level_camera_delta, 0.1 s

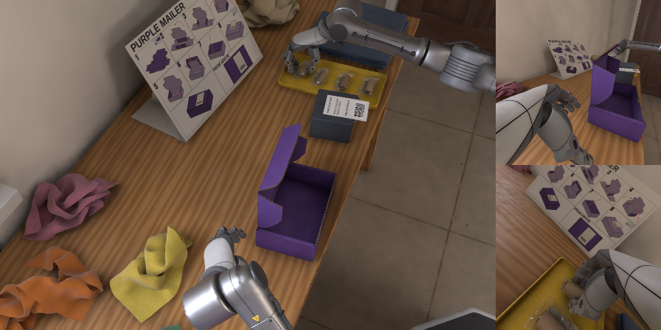R 153 1030 1230, 0 100 0, -97 0 26, 29, tips 15 27 134, 25 72 136, 7 72 135, -11 69 131. L -5 969 551, 48 81 33, 43 11 -90, 89, tips 10 2 134, 25 -103 135, 6 -104 135, -12 -104 131. Base. Camera 1832, -1 77 64, 100 1 0

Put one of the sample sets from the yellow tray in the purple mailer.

R501464499500500500485t498512497i500493498m500497499r500497499 L500500500500500500499t500499500i500500500m500500500r500500500 B500500500
